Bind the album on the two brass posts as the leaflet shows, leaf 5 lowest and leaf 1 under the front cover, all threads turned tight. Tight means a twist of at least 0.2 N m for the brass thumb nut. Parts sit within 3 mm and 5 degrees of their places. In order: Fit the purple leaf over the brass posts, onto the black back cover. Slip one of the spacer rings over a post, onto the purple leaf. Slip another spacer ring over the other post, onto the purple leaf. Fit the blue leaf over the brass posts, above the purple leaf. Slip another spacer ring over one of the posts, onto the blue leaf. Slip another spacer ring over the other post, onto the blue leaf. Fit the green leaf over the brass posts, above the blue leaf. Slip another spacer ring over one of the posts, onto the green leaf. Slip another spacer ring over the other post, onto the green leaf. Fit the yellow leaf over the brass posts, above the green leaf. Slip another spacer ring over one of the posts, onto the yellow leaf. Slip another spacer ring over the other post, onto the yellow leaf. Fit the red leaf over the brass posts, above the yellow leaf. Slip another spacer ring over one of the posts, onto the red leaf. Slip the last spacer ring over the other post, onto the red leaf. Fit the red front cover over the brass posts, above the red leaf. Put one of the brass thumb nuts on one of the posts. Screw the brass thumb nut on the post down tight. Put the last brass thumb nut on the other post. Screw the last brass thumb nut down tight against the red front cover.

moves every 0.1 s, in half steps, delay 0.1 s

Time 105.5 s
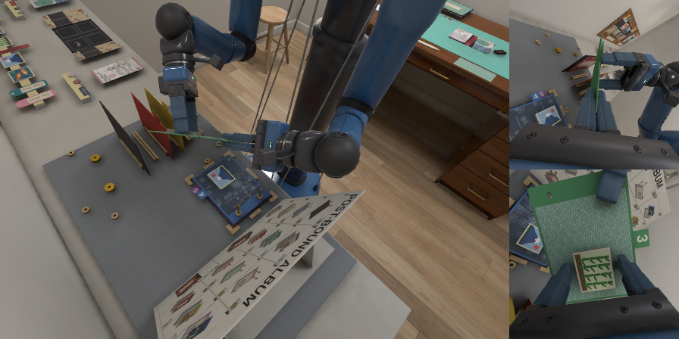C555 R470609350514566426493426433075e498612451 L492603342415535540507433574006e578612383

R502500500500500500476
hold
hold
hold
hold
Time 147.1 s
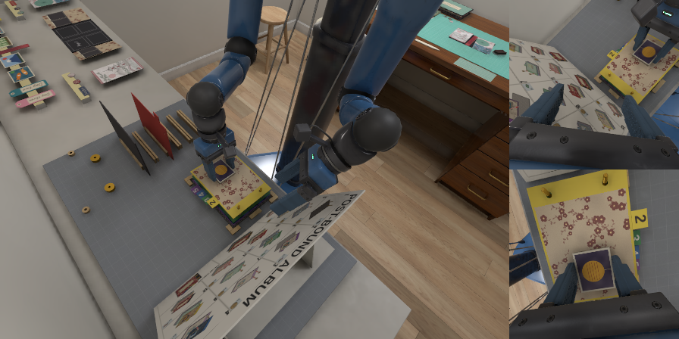C555 R488650352514598485426500433055e499609437 L521619319437577487519532593094e581611394

hold
R500500500
R500502500
R500506500
R500510500
R500512500
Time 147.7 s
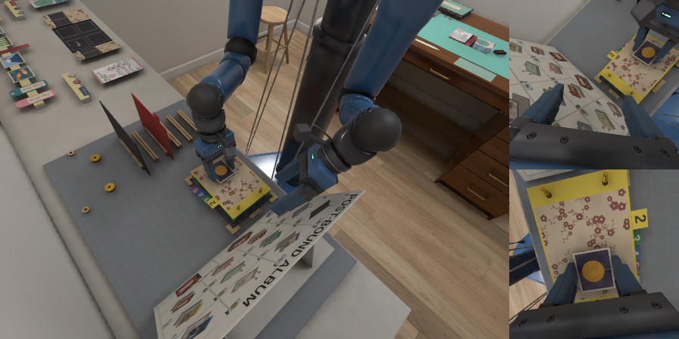C555 R488651352514598485426500433055e499609438 L521619319437577487519532593094e581611394

R500510502
R500508502
R500504500500500500515
hold
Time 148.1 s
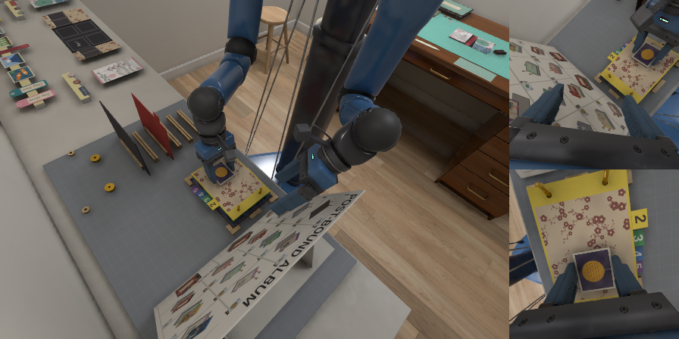C555 R488654352514598485426500433055e499610438 L521619319437577487519532593094e581611394

hold
hold
hold
hold
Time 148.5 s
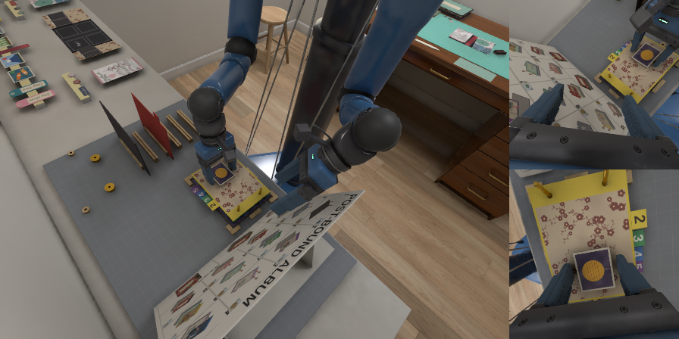C555 R488654352514598485426500433070e499610438 L521619319437577487519532593094e581611394

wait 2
R500492500
R499484502498500499500
R496476507494500493500
R491474514489500488464
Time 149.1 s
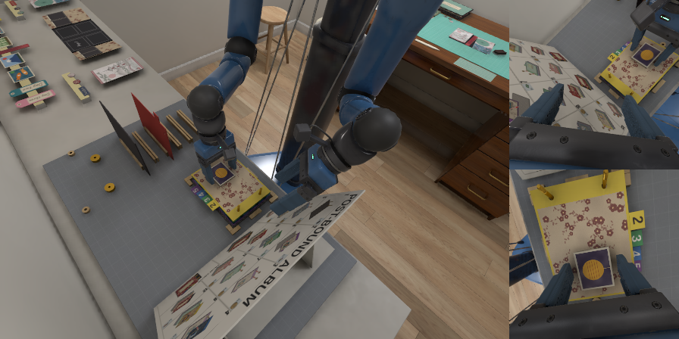C555 R488652352514598484426500433070e499610438 L521619319437577487519532593094e581611394

R481486525476500479500
R476500537468500471500
R472508544463500466500
R470512544461500464500
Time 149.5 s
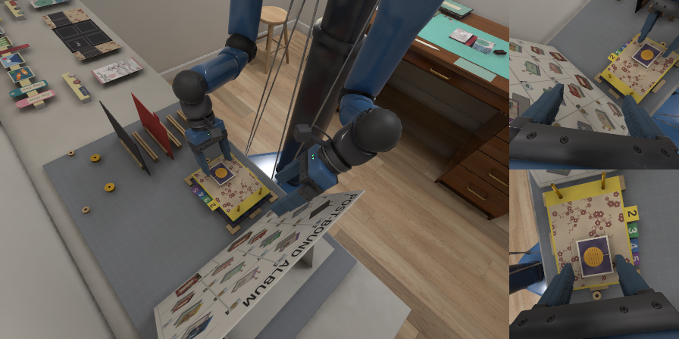C555 R485649358529590468426500433059e499612448 L521619319437577487519532593094e581611394

R471512540463500466500
R474510535468500471500
R483508525479500480500
R491504513489500488500
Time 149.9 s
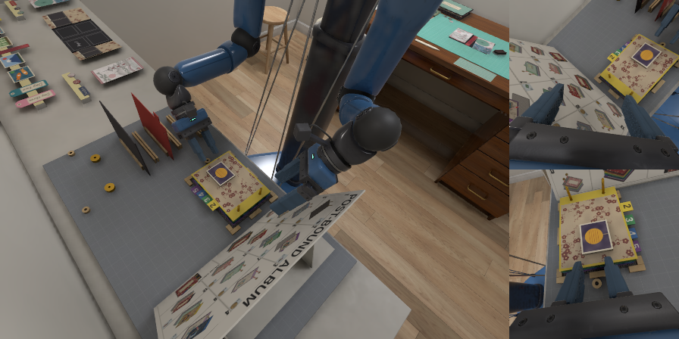C555 R478651367549568445426500433034e502612459 L521619319437577487519532593094e581611394

R497502505495500495500
R500500502
hold
hold
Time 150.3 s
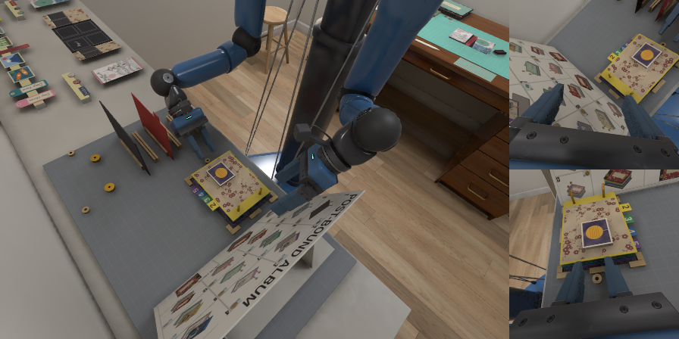C555 R477652369553562442426500433034e503612459 L521619319437577487519532593094e581611394

R500506500
R500512500
R500524502
R500532502502500500500
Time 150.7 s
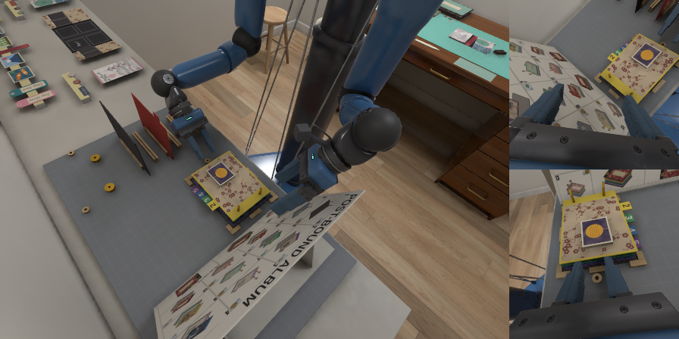C555 R477653369553562442426500433034e503612459 L521619319437577487519532593094e581611394

R500532502
R500528500
R500518500
hold
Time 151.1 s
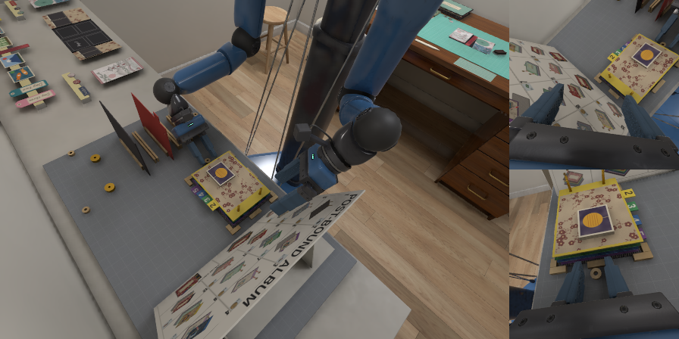C555 R477660369553562442426501433034e502612459 L521619319437577487519532593094e581611394

R500502500
R500502500500500500474
hold
hold
hold
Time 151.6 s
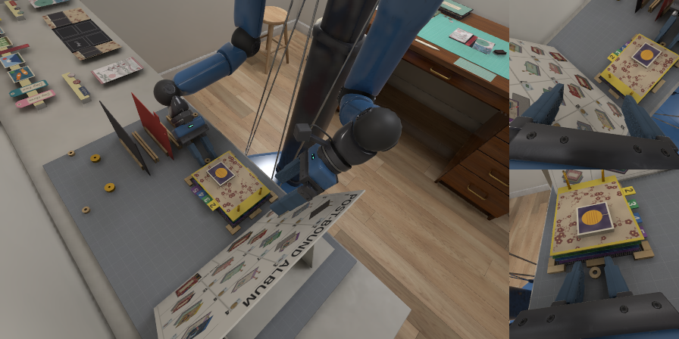C555 R477661369553562442426500433034e502612459 L521619319437577487519532593094e581611394

hold
hold
hold
hold
R502496501
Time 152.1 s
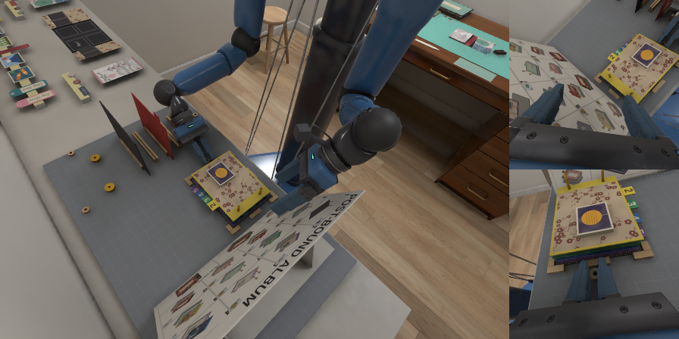C555 R477661369553562442426500433016e502612459 L521619319437577487519532593094e581611394

R502488501
R501472498
R504456493
R513444478
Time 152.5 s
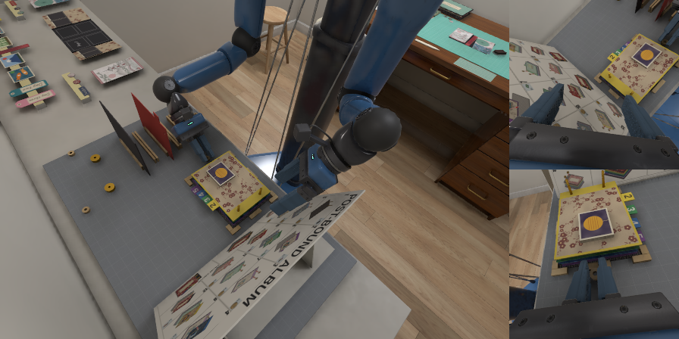C555 R477657369553562442426500433016e503612459 L521619319437577487519532593094e581611394

R520438464
R527438448
R534446436
R540466427
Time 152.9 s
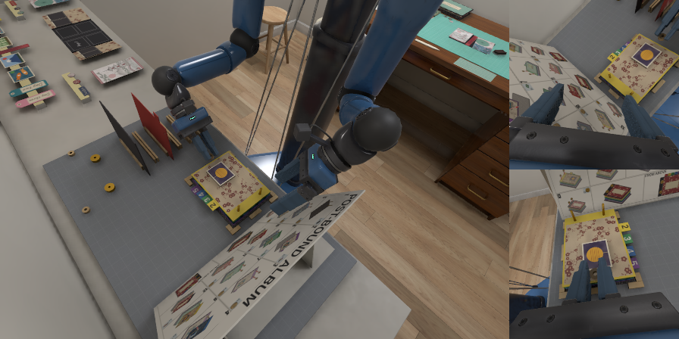C555 R483642358553562442426500433016e500612455 L521619319437577487519532593094e581611394

R542484420
R545500415
R545508415
R542510420
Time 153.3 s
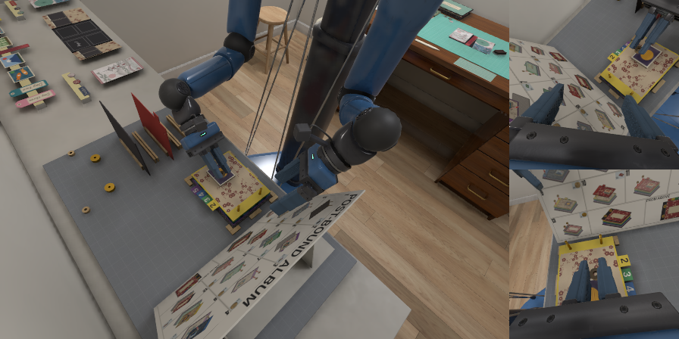C555 R492641341553562443426501432016e497611447 L521619319437577487519532593094e581611394

R536510429
R524508453
R512506474
R504502491
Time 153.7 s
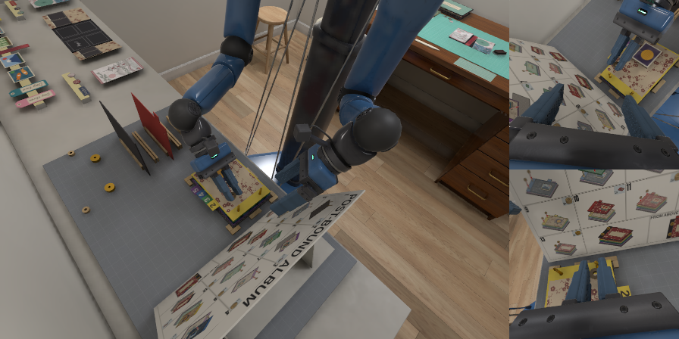C555 R499643328553562442426501433016e495609437 L521619319437577487519532593094e581611394

hold
hold
hold
hold
R501500498
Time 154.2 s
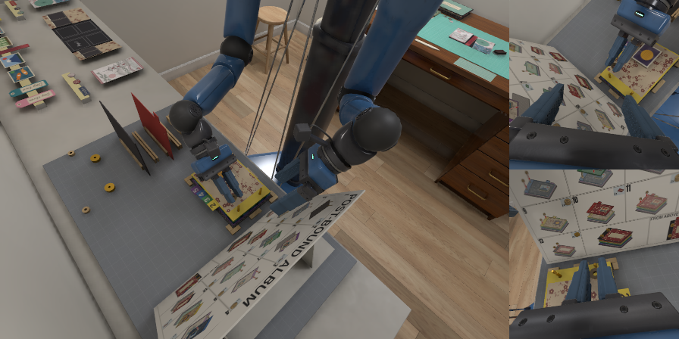C555 R499643327553562442426500433016e495609436 L521619319437577487519532593094e581611394

hold
R503500497
R507502494
R508502492
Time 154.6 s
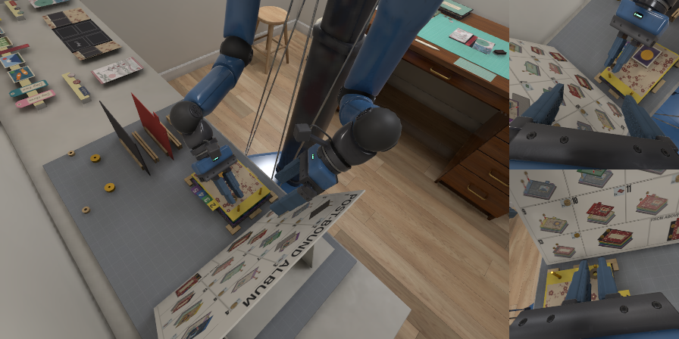C555 R500643327553562442426500433016e495609436 L521619319437577487519532593094e581611394

R508502492
R508500492
R506500492
R507502494
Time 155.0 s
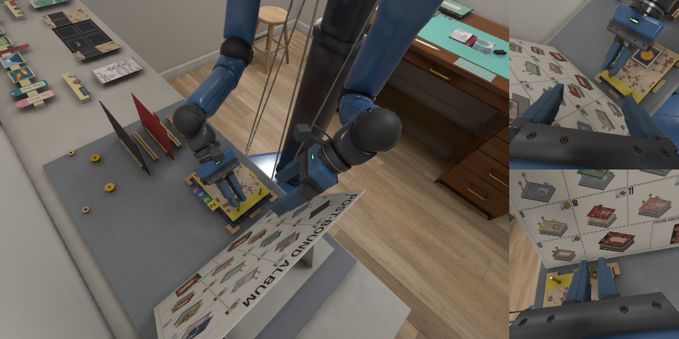C555 R502643325553562442426501433016e496608435 L521619319437577487519532593094e581611394

R507502494
R505504495
R501508498
R500510500
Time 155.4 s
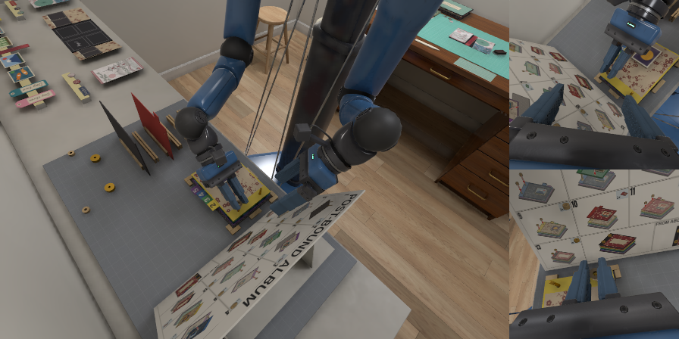C555 R503644323553562442426500433016e496608434 L521619319437577487519532593094e581611394

R500510500
R500510500
R500510500
R500510500
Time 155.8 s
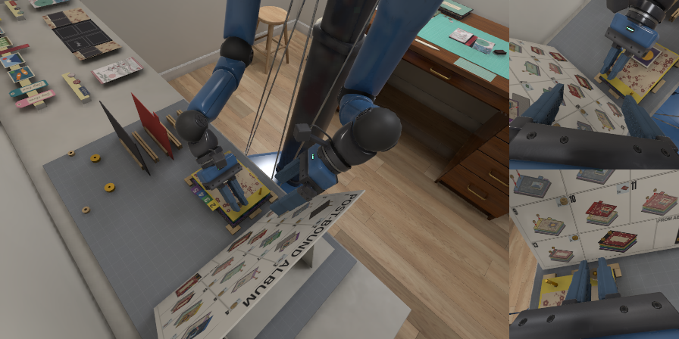C555 R503647323553562442426501433016e496608433 L521619319437577487519532593094e581611394

R500510500
R500510502
R500510502
R500510500
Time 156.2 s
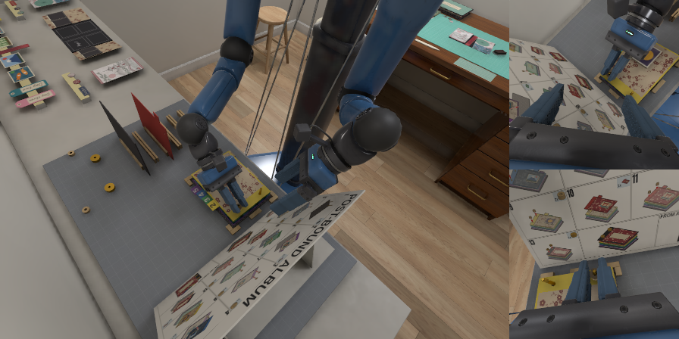C555 R503649323553562442426500433016e496608433 L521619319437577487519532593094e581611394

R500510500
R500510500
R500510500
R500506500
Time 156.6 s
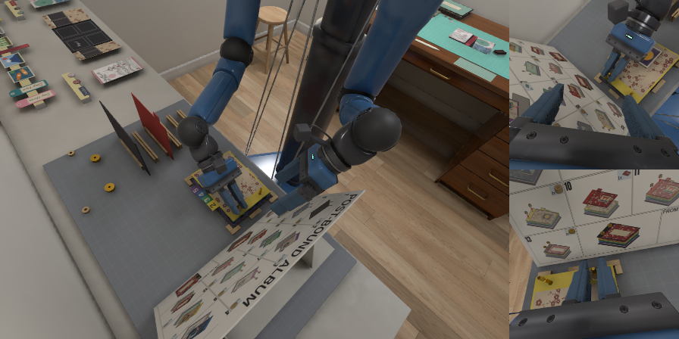C555 R503652323553562442426500433016e496608433 L521619319437577487519532593094e581611394

R500504500
R500502500500500500512
hold
hold
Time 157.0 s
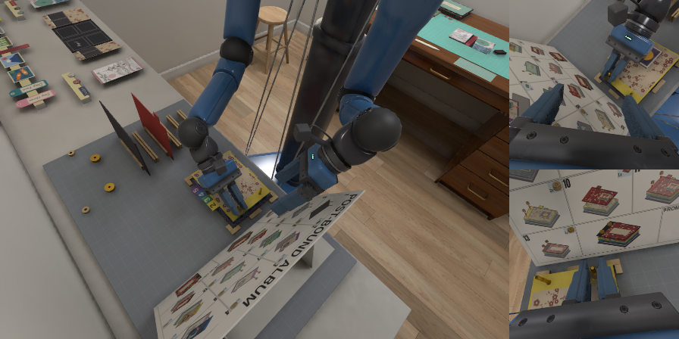C555 R503652323553562442426500433017e495608433 L521619319437577487519532593094e581611394

hold
hold
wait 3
R500492502
R500482502
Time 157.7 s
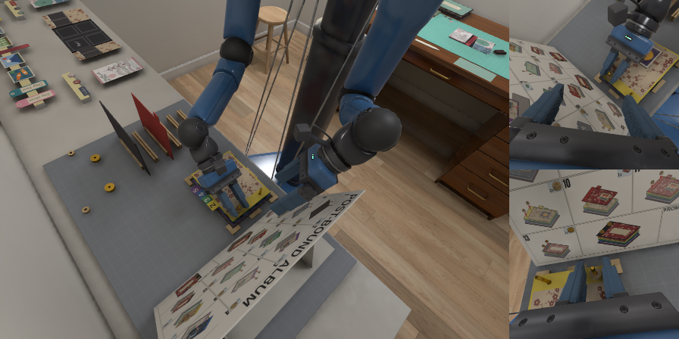C555 R503652323553562442426500433028e495608433 L521619319437577487519532593094e581611394

R499464502500502500500
R496450509500504500506
R486454528504512501500
R477470549506520501500
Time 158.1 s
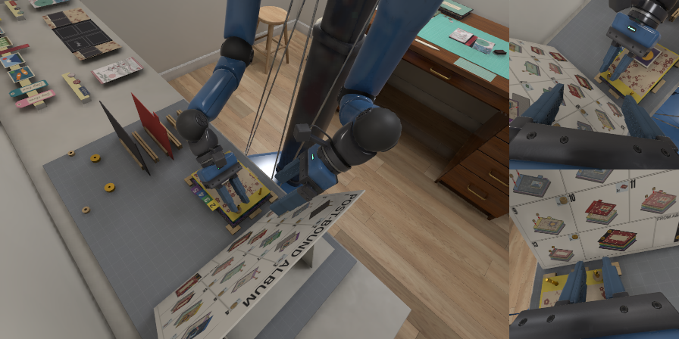C555 R502644325551563441424501435028e497609437 L521619319437577487519532593094e581611394

R466490572508528500500
R458504588511534502500
R455512593513538501500
R455516593513538501500
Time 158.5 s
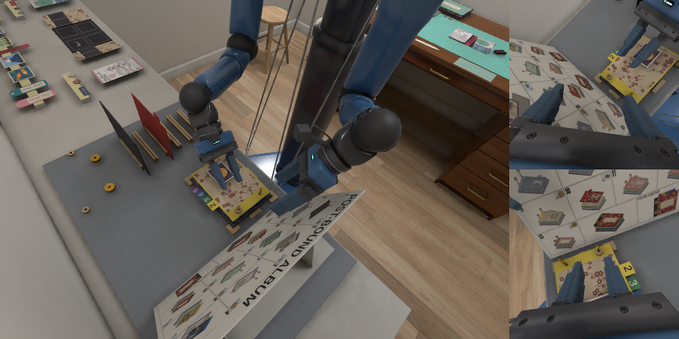C555 R495642340539567436413504451034e501612451 L521619319437577487519532593094e581611394

R455516595513538501500
R453516596513538501500
R452516598511540502500
R452516598511540502500
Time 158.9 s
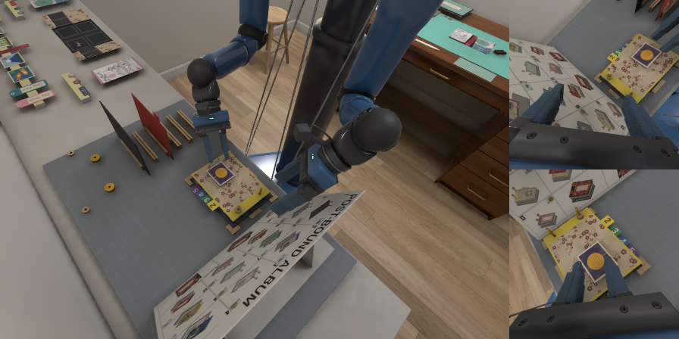C555 R485645361519573434402507479034e509612471 L521619319437577487519532593094e581611394

R454516598513538501500
R454516600513538503500
R452516600513540503500
R452516600513540501500
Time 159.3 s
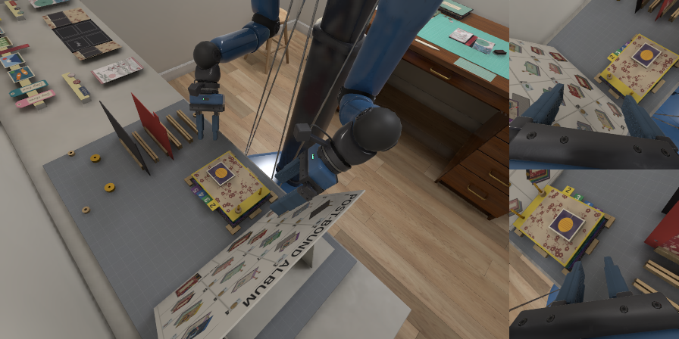C555 R475648383499579438401506509034e521607485 L521619319437577487519532593094e581611394

R455516602513538501500
R454516600513538503500
R459514592513536503500
R464512581513530501500
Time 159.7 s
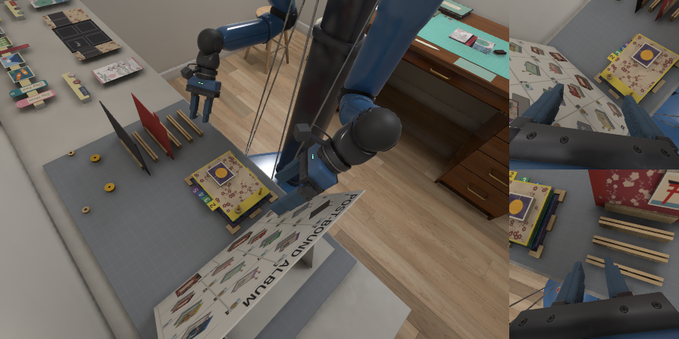C555 R464651408480584450409503542034e539601487 L521619319437577487519532593094e581611394

R474510556508522500500
R485506532504512501500
R493504514
hold
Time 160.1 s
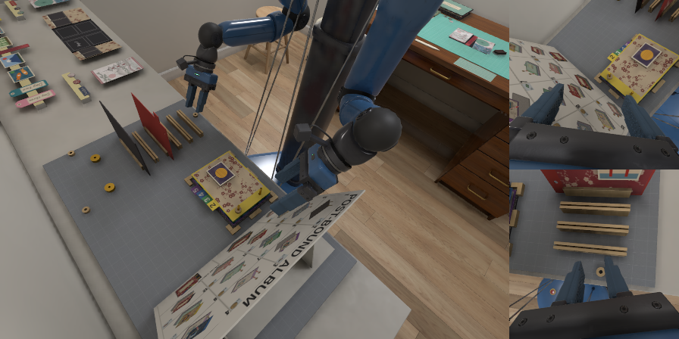C555 R460653419474587457416501554034e545599484 L521619319437577487519532593094e581611394

R498500500
hold
hold
R498504500
R498512500500502502500
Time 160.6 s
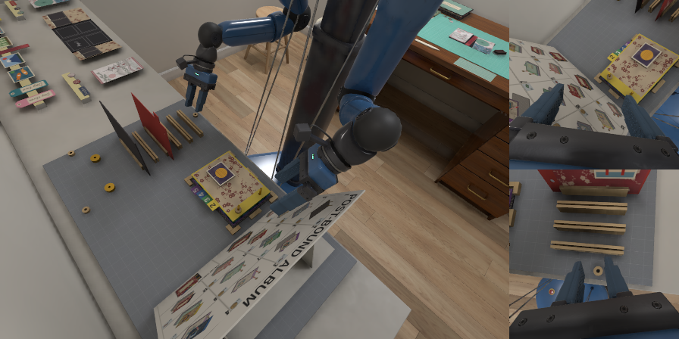C555 R459653419473587458416500554034e545600483 L521619319437577487519532593094e581611394

R498524500
R497532503502500500500
R497530503
R498526500
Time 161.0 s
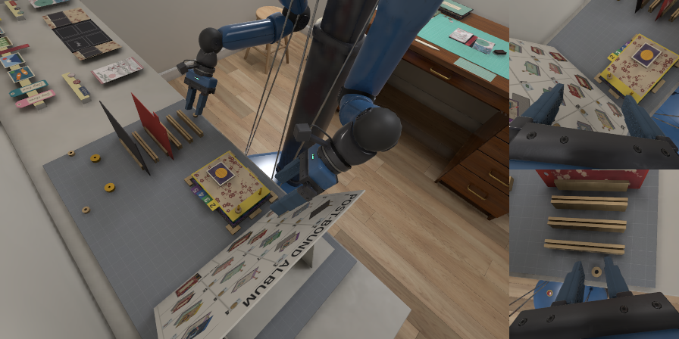C555 R459658419473587459416499554034e544600483 L521619319437577487519532593094e581611394

R500518500
R500508500
hold
hold
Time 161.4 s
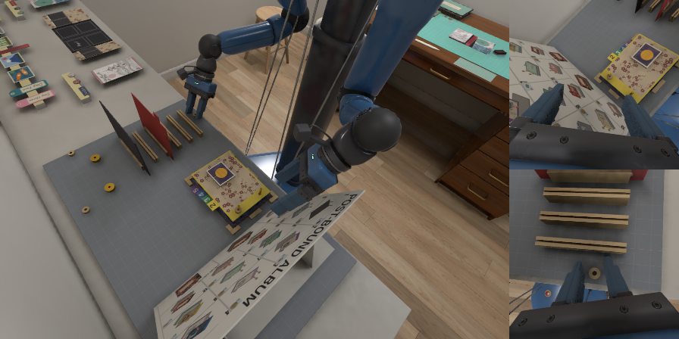C555 R458662419473587459416499554034e544600483 L521619319437577487519532593094e581611394

R500500500500500500474
hold
hold
hold
hold
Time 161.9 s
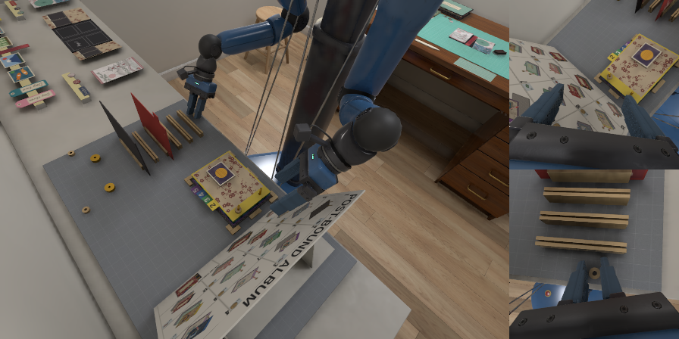C555 R459662419473587459416499554018e544600483 L521619319437577487519532593094e581611394

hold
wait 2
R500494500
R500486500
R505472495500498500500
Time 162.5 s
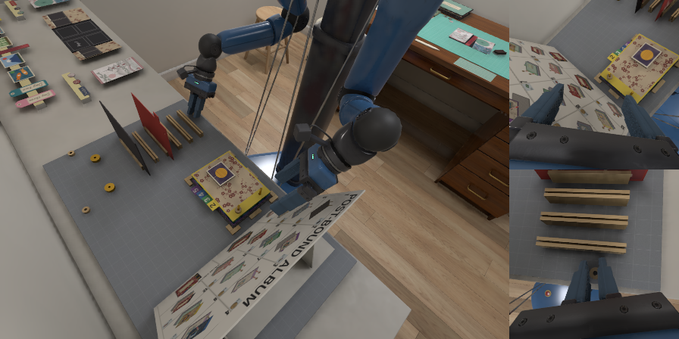C555 R459661419473587459416499554017e544600483 L521619319437577487519532593094e581611394

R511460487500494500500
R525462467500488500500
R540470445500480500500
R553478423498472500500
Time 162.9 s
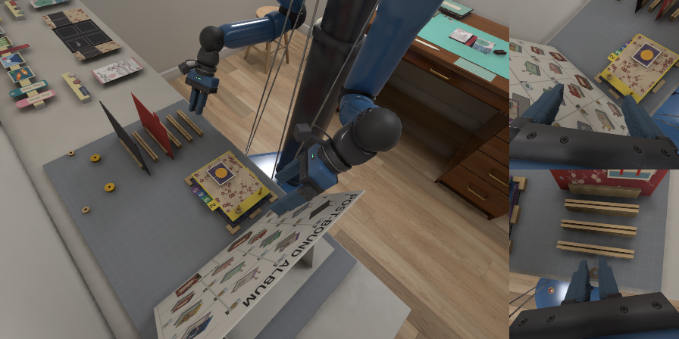C555 R463653414475587457413499548018e541600487 L521619319437577487519532593094e581611394

R561486411498466499500
R564488408500464498500
R566488408500466498500
R568490405500466498500
